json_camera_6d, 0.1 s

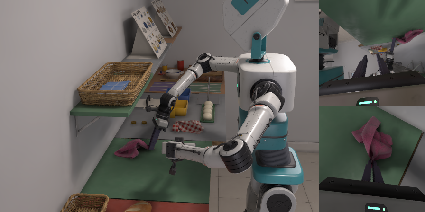R -42 209 2091, -32 92 24, -19 -31 93, 7. L 103 176 1756, 19 5 98, -98 -4 19, 36. Base. Camera 892, -2 -95 -33
{"right": {"position": [-0.042, 0.209, 2.091], "rotation": [-0.928, -0.252, -0.276, -0.192, -0.313, 0.930], "gripper": 0.007}, "left": {"position": [0.103, 0.176, 1.756], "rotation": [-0.047, 0.998, -0.045, -0.981, -0.037, 0.189], "gripper": 0.036}, "base": [0.000, 0.000, 0.000]}

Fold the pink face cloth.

{"right": {"position": [-0.031, 0.199, 2.082], "rotation": [-0.934, -0.257, -0.248, -0.166, -0.304, 0.938], "gripper": 0.004}, "left": {"position": [0.103, 0.176, 1.756], "rotation": [-0.047, 0.998, -0.045, -0.981, -0.037, 0.188], "gripper": 0.036}, "base": [0.000, 0.000, 0.000]}
